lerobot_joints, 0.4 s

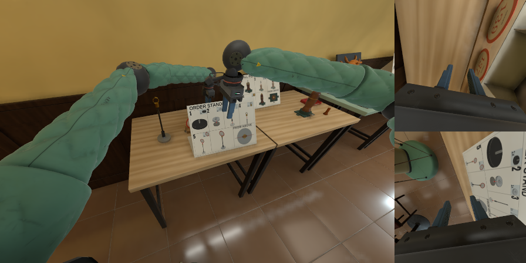R joints 96 38 -81 118 -80 99 153, 641 -71 322, -1 0 -100, 95 30 0, 46. L joints 98 9 -114 51 111 -77 -27, 1027 17 148, 0 0 -100, -91 -42 0, 36. Torso joints 649. Camera 152 6 617, 76 8 -64, 10 -100 0
{"right_j1.pos": 96.3, "right_j2.pos": 38.3, "right_j3.pos": -80.9, "right_j4.pos": 118.2, "right_j5.pos": -79.8, "right_j6.pos": 99.0, "right_j7.pos": 153.3, "right_grip.pos": 42, "left_j1.pos": 98.3, "left_j2.pos": 8.9, "left_j3.pos": -114.5, "left_j4.pos": 51.0, "left_j5.pos": 111.1, "left_j6.pos": -77.4, "left_j7.pos": -27.2, "left_grip.pos": 32, "t1.pos": 648.5}

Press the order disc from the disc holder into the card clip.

{"right_j1.pos": 96.3, "right_j2.pos": 38.3, "right_j3.pos": -80.9, "right_j4.pos": 118.2, "right_j5.pos": -79.8, "right_j6.pos": 99.0, "right_j7.pos": 153.3, "right_grip.pos": 42, "left_j1.pos": 99.8, "left_j2.pos": 11.6, "left_j3.pos": -114.6, "left_j4.pos": 61.0, "left_j5.pos": 109.5, "left_j6.pos": -75.2, "left_j7.pos": -20.4, "left_grip.pos": 32, "t1.pos": 648.2}
